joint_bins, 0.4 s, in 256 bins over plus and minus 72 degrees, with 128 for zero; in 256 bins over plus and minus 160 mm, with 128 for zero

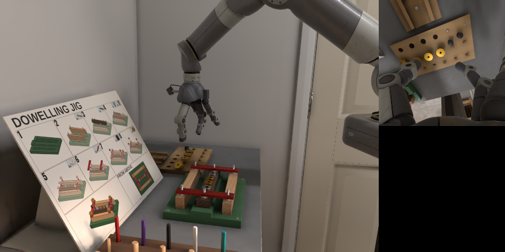R joints 6 52 -53 90 24 73 45, 511 -398 968, -3 -1 -100, -72 -70 3, 76, tips 0 -58 176, 30 124 157, 0 41 178, -30 123 158. Torso joints 799. Base. Camera 743 673 1243, -20 -95 -23, -98 20 2

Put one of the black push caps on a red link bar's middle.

144 140 131 109 131 136 132 70 128 138 128 128 128 128 128 117 128 128 128 128 128 128 128 128
